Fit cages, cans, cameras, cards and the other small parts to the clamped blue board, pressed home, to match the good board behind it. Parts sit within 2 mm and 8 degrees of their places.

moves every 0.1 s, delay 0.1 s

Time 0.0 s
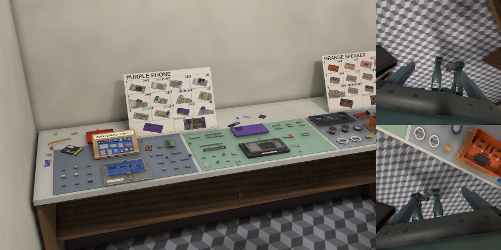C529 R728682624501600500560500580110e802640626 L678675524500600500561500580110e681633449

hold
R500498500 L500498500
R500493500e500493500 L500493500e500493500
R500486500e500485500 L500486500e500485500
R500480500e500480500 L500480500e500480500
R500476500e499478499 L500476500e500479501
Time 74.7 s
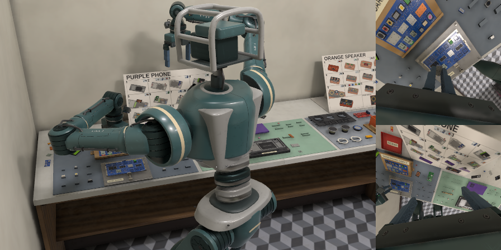C529 R492647656501600500570500571110e565605648 L434716591500600500572500430014e407662521

L505516499500518499500
L505516499500518499500
L504516498500518500500
L503515499500517500500
L502513499500515500500
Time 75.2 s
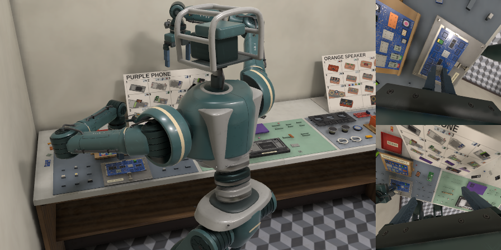C529 R492647656501600500570500571110e565605648 L436724591500600500547500412014e407665521

L501511500500512500500e500500501
L501509500501509500500
L500507500501506500500
L500506500500503500500
hold
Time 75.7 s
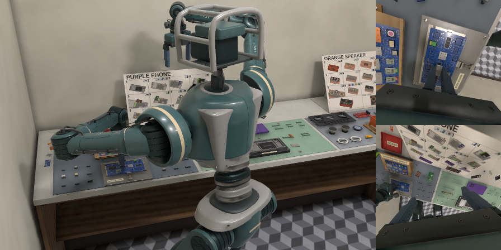C529 R492647656501600500570500571110e565605648 L436729591500600500528500404014e407666521

hold
hold
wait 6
L501503500
L502505500
L501506500
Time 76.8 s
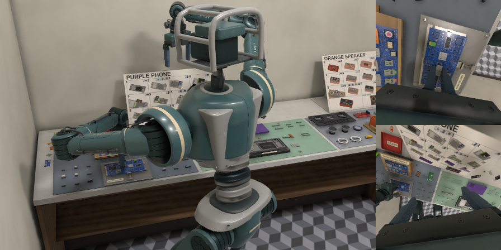C529 R492647656501600500570500571110e565605648 L437730591500600500527500404014e408666522

L500506500
L500505500
L500503500501501501493
L500503500501501501493
L500504500500500500493
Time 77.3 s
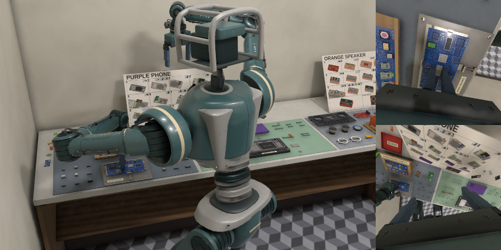C529 R492647656501600500570500571110e565605648 L437733591499600500527500404014e408668522

L500505500
L500507500
L500510500
L500512500
L500512500
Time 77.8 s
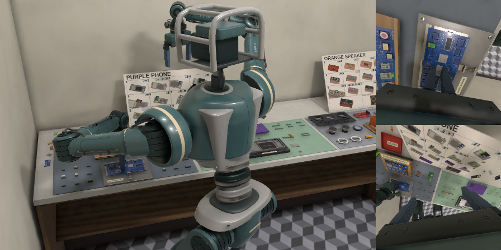C529 R493647656500600500570500571110e565605648 L437733591499600501527501404013e408668522

L500513500
L500513500
L500512500
L500509500
L500506500500500500507
L500503500
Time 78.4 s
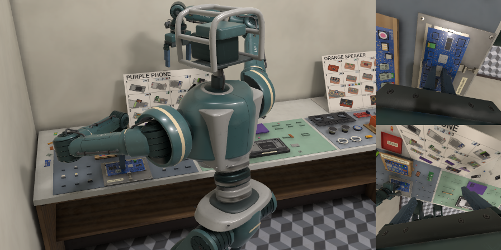C529 R493647656500600500570500571110e565605648 L437734591499600501527501404013e408668522

L500501500
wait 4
L500500500
hold
L500499500
hold
hold
hold
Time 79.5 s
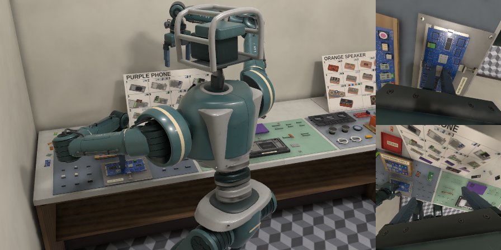C529 R492647656501600500570500571110e565605648 L437734591499600501527501404014e408668522

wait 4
L500501500500500500510
L500501500500500500503
hold
L500503500
L500504500500500499500
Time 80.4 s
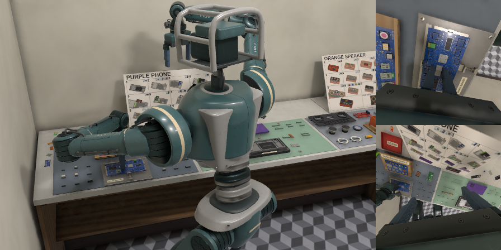C529 R492647656501600500570500571110e565605648 L437734591499600501527501404017e408668522

L500504500501500497500
L500505500501500494500
L500504499502500492500
L500503499502500492500
L500502499
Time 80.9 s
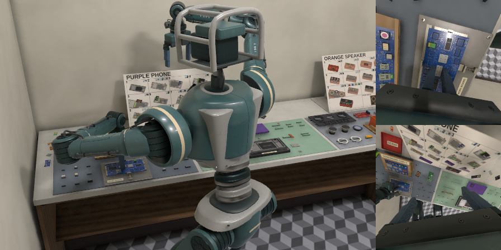C529 R492647656500600500570500571110e565605648 L437734591507600502527500404016e408669520

L500501499
L500499500
L500498500
L500498500
hold
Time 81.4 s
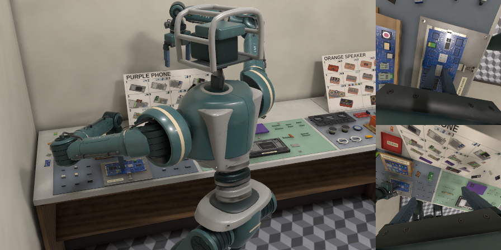C529 R492647656501600500570500571110e565605648 L437733591511599503527500404017e408669518

hold
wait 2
L500498500500499501500
L500496500
L500494500500497500500
L499494500500494500514
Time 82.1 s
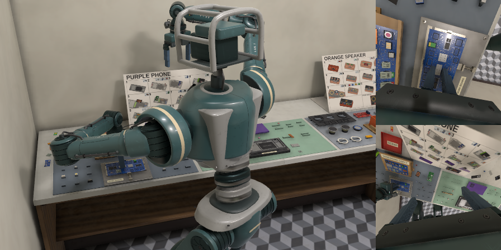C529 R492647656501600500570500571110e565605648 L437732591510599503528500404017e407669518

L497493498500491501500
L496492497500488501500
L493491495500486501500
L491491494499484501500
L489492492499483501500
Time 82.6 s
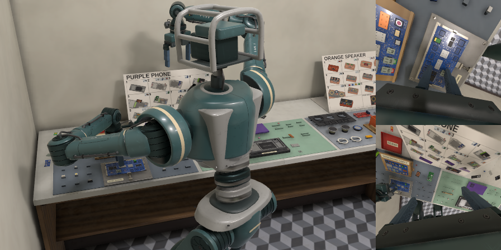C529 R492647656501600500570500571110e565605648 L434728589508600505547501412031e407667516

L488494491499482501500e497494488
L487495490499482501500e497494488
L486496490499481501500e498496489
L487498490499481500500e498497487
L487498490499482500500
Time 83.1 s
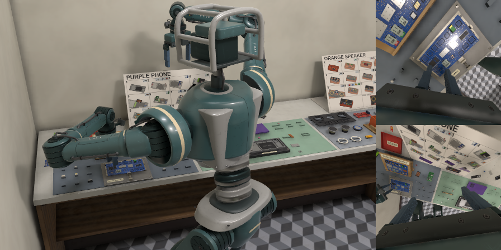C529 R492647656501600500570500571110e565605648 L428725584504600505574501433031e405665510

L487499490499482501500
L487499490499482501500
L486500489499481501500
L486500489498481501500
L486500490498482500500
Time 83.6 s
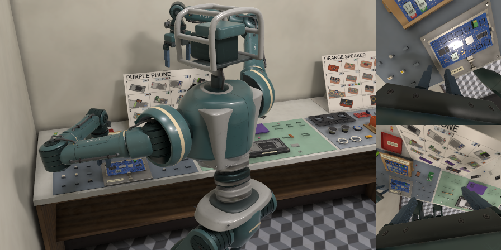C529 R492647656501600500570500571110e565605648 L420724579501600505592500462031e405664503

L486501490499482500500
L487502489499482500500
L487502489499481501500
L487502490498481501500
L487503490498482500500
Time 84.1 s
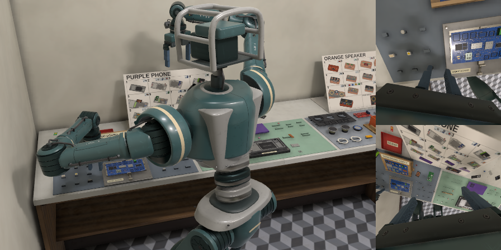C529 R492647656501600500570500571110e565605648 L413725573500600502600500499031e405664497

L489505491499484500500
L490506492499485500500
L493506495499487500500
L496507497500490500500
L498507498500494500500
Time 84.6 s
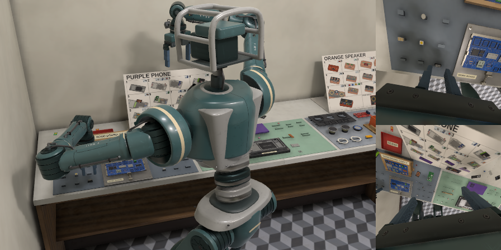C529 R492647656501600500570500571110e565605648 L408728569500600500597500523031e405664494

L499506499500497500500
hold
hold
hold
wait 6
L501505500500500500492
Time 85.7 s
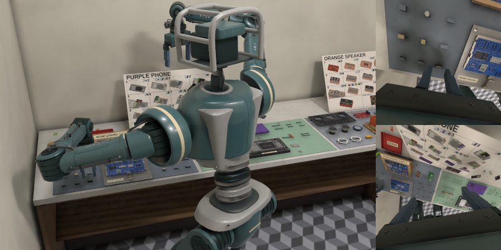C529 R492647656501600500570500571110e565605648 L408730569500600500596500527031e405665494

L501509501
L501509501
L500506501
L500505500
L500505500e499497500
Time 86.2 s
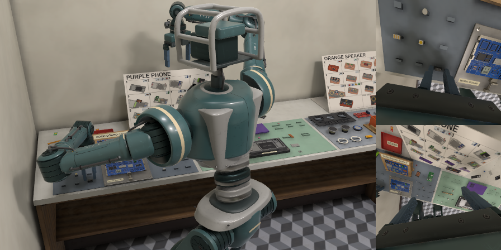C529 R492647656501600500570500571110e565605648 L408733569500600500596500527023e406667495

L500504500e499497500
L499502500
hold
L500501500
L500501500500500499491
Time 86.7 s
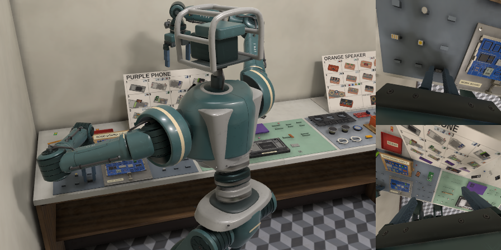C529 R492647656501600500570500571110e565605648 L408734569500600500596500527023e405666495

hold
hold
L500500500500500500497
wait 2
L500497500
L501494500
L501489500
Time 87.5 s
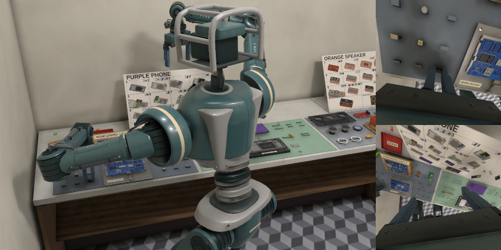C529 R492647656501600500570500571110e565605648 L408734569501600500596499527015e405666495

L501485501
L505481506
L512481512
L520484519
L525487524
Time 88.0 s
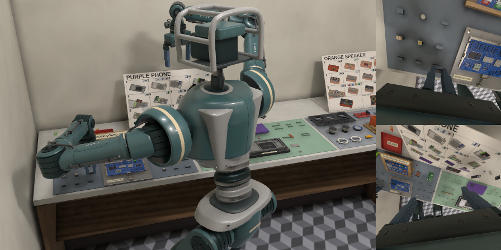C529 R492647656501600500570500571110e565605648 L411726572501600500596499527015e405664497

L530491528
L532495530
L533499531
L532503530e507503538
L529507527
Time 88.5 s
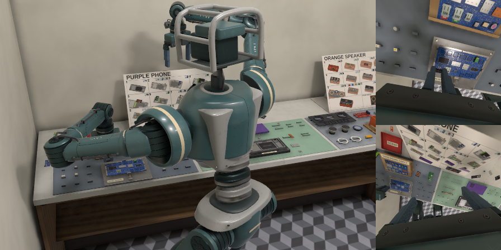C529 R492647656501600500570500571110e565605648 L428722588501600500596499527015e407666518

L525509524500500501500
L518513517
L512514512
L506513506
L502510502
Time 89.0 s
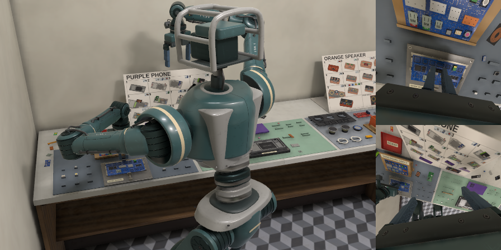C529 R492647656501600500570500571110e565605648 L438727597500600500596500527015e410669528

L501505500
hold
L500500500
hold
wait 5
L500502500
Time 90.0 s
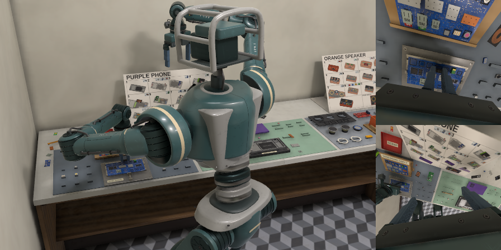C529 R492647656501600500570500571110e565605648 L439730598500600500596500527015e411671528

L499505500
L500506500
L500505500
L500504500
L500503500
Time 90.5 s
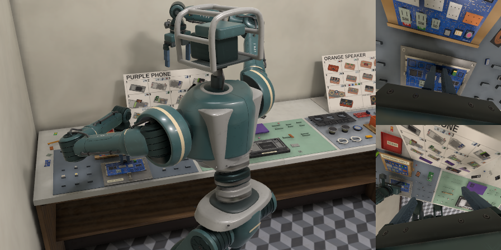C529 R492647656501600500570500571110e565605648 L438732598500600500596500527015e411672528

L500503500
L500504500
L500504500
L500504500
L500503500
L500502500
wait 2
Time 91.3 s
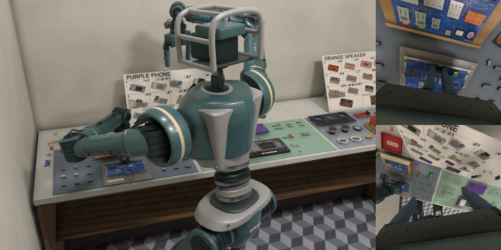C529 R492647656501600500570500571110e565605648 L438733598500600500596500527015e411672528

L500501500500500499503
hold
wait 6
L500499500
L500495499
L499489498
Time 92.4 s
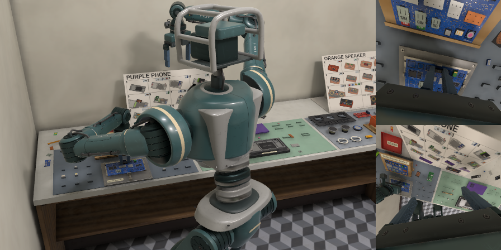C529 R492647656501600500570500571110e565605648 L438733598501600500596499527018e411672528

L496483495
L492481489
L487480482
L481480474
L477480468e489485465
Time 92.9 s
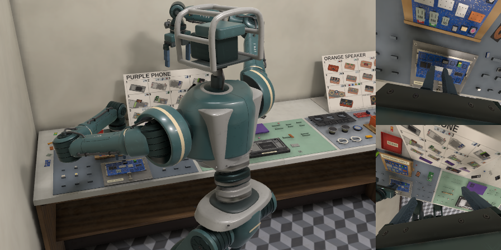C529 R492647656501600500570500571110e565605648 L434724592501600500596499527018e408668523

L474481464e490484460
L473482462
L472483461
L472483461
L472483461
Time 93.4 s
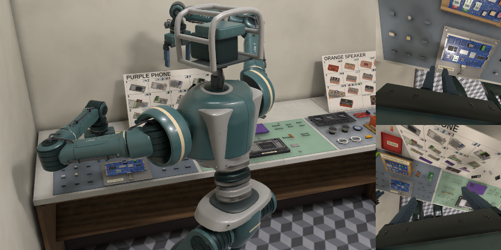C529 R492647656501600500570500571110e565605648 L418713570501600500596499527018e404660496

L472483461
L473483463
L475483465
L479484470
L482487476
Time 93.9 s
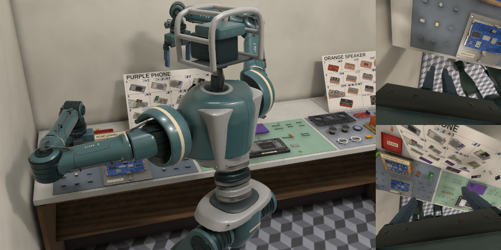C529 R492647656501600500570500571110e565605648 L406705552501600500596499527018e407655479

L487490483
L491493487
L495497493
L498499498
hold
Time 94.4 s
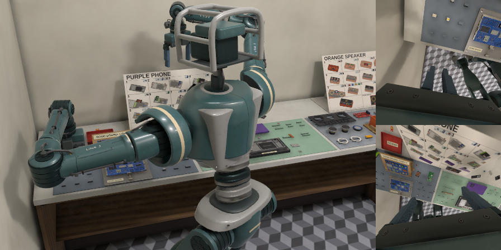C529 R492647656501600500570500571110e565605648 L401701545500600500596500527018e410653471

hold
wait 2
R500501500
R500504499499499500500
R499508498499498499500e499507505
R499512498498497499500e498512508
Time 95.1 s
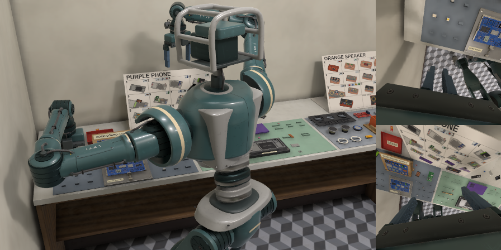C529 R492648655501600499570500572110e565606649 L401701545500600500596500527018e410653471

R499516497498497499500e499515509
R499519496497496500500e498519511
R499521496497495500500e498523512
R500523496497495500500e499526512
R502525495497495500500e500529512
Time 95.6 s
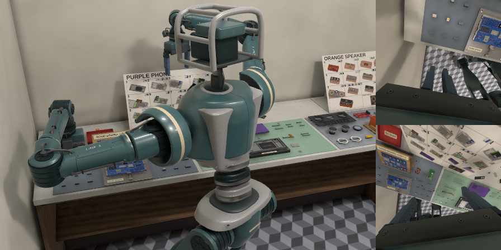C529 R492656654502600495565502576110e564614654 L401701545500600500596500527018e410653471

R503526496496496500500e502532512
R505527497496497501500e504534511
R506527498497497501500e507535509
R508527499498498502500e509536507
R510526500498499502500e511537505
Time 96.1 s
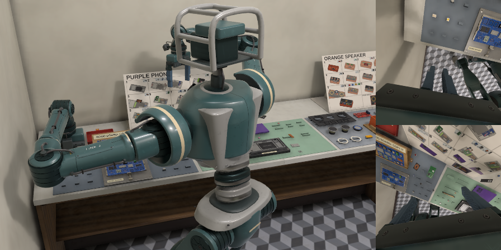C529 R494670652502599489559508580110e566631659 L401701546500600500596500527018e410653471

R513525502e515533502
R515524503499501501500e516532500 Le500498500
R516522504500503502500e518531498 Le500495500
R518521506501504501500e520529496
R519521507502504500500e519525495
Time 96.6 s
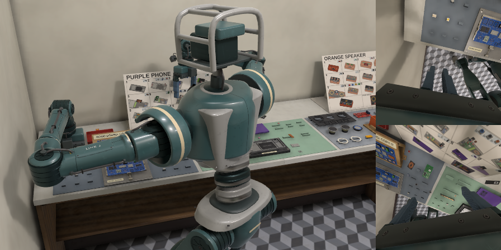C529 R501683653498599487559511580110e574649660 L401701546500600500596500527018e410652471

R519518507503504500500e518520494
R520515507503504500500e519518493
R520513507504504499500e517514493
R519512506504504499500e515511493
R517509506504504499500e514510493
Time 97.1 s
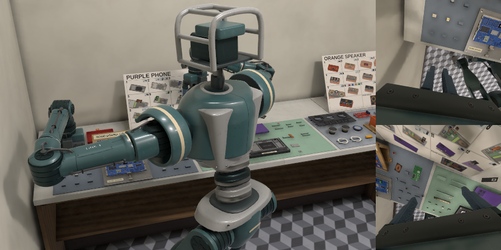C529 R511692656497600493565507576110e584660657 L401701545500600500596500527018e410652471

R516507506503503499500e512509493
R513506505503503498500e511506495
R510505503e507502497
R507503502502502499500e507503497
R505501502
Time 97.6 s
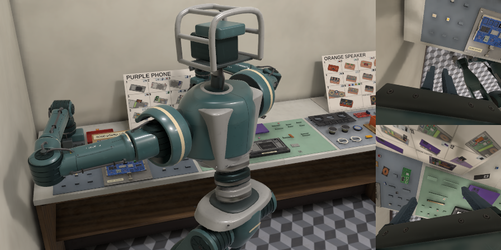C529 R519696659500600499569501572110e590663654 L401701545500600500596500527018e410652471

hold
hold
hold
hold
R502502500500501499500
R505505502500504499500
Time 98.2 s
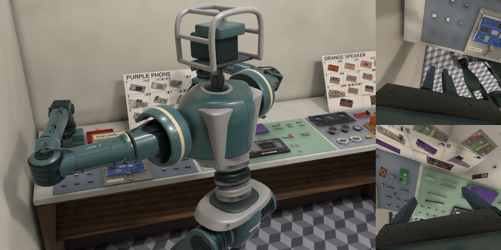C529 R520696660500600500570500571110e592664653 L401701545500600500596500527018e410652471

R510508504500507498500e511492497
R516512506499511498500e516485495
R522516508499515497500e521484492
R529520509499518497500e526482488
R536522509499521497500e528479485
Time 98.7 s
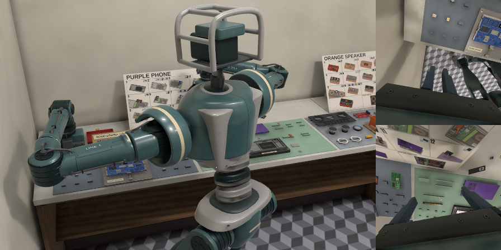C529 R527701662503600499581498559110e598659651 L401701545500600500596500527018e410652471

R543524508499525497500e531477481
R549524507499528497500
R556525505499531497500
R562524502500533497500e531474469
R566523498500536497500e532476463
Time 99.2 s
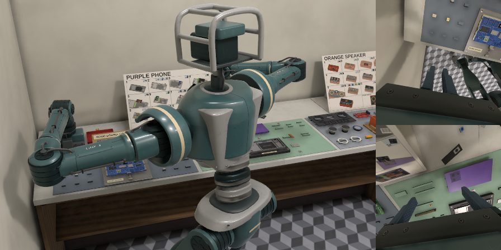C529 R551714666508600494599493515110e614646640 L401701545500600500596500527018e410652471

R568521493501537499500e528475460
R571520487501538499500e525475457
R569516482502538499500e522476454
R566514478503538499500e518479454
R561511474503537500500e513481456
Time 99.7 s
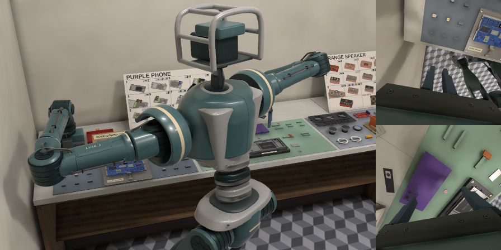C529 R587725661505600492585491449110e629633618 L401701545500600500596500527018e410652471

R555509472504534500500e510483457
R549508472504531500500e507486460
R541507473503528500500e504489466
R534505475503524500500e502492470
R526503479503519500500
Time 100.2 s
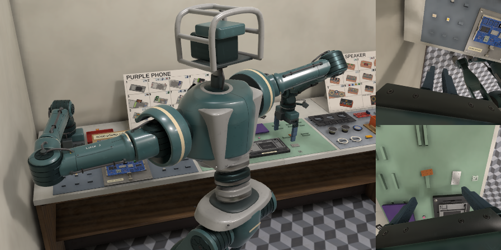C529 R615730646501600497540497408110e634625596 L401701545500600500596500527018e410652471

R519502483502514500500
R511502489501509500500
R505501495
R501500499500501500500
hold
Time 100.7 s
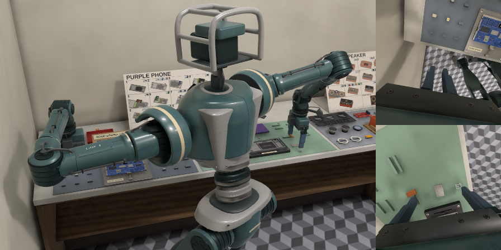C529 R624731639500600500517500402110e634623587 L401701545500600500596500527018e410652471

hold
R501500501500500500460
R501500501500500500460
R500500501500499500460
R500500500500499500460
R500500500500500500460
